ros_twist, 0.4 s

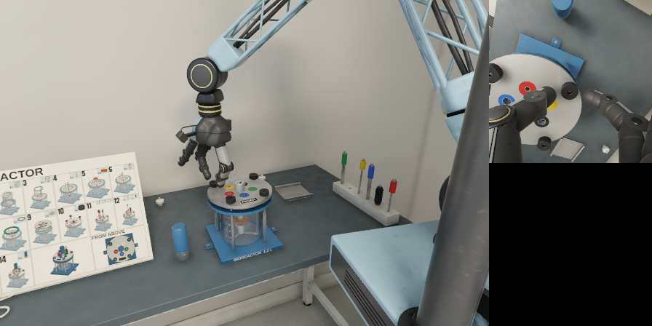R 497 433 197, 5 3 -100, 86 51 5, 37, tips 0 -32 176, 30 122 159, 0 28 178, -30 122 160. Base. Camera -278 473 535, 92 -15 -37, -18 -98 -4

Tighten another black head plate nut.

twist: {linear: {x: 0.000, y: 0.002, z: -0.023}, angular: {x: 0.00, y: -0.01, z: 0.65}}
gripper: {position: 0.036}
thumb: {thumb_x: 0.000, thumb_y: 0.000, thumb_z: 0.000}
index: {index_x: 0.000, index_y: 0.000, index_z: 0.000}
middle: {middle_x: 0.000, middle_y: 0.000, middle_z: 0.000}
ring: {ring_x: 0.000, ring_y: 0.003, ring_z: 0.001}
cmd_vel: {linear: {x: 0.000, y: 0.000}, angular: {z: 0.000}}
